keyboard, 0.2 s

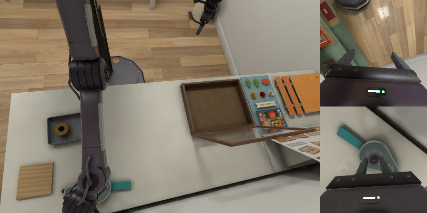R -125 719 -112, 0 100 0, -70 0 -72, 36. L 379 729 786, 0 100 0, 31 0 95, 110. Base. Camera 777, 16 94 31, 98 -17 0

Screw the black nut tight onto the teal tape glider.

R> r1 q20
